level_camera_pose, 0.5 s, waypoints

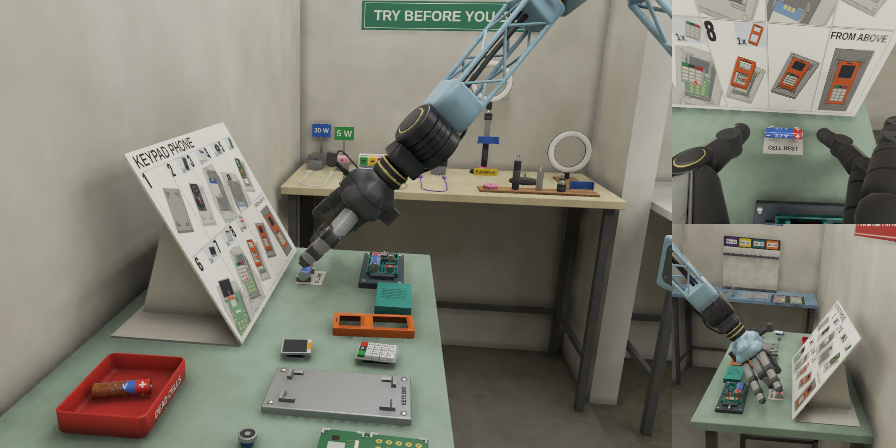R -31 323 997, -68 73 8, 11 0 99, 91, tips 0 -59 176, 30 125 157, 0 56 178, -30 125 157. Camera 387, 1 27 96, 100 -2 0
R492581499432573508511500599091t500500500i500500500m500500500r500500500

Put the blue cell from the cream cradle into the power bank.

R489589500432573508511500599056t500517500m500478500
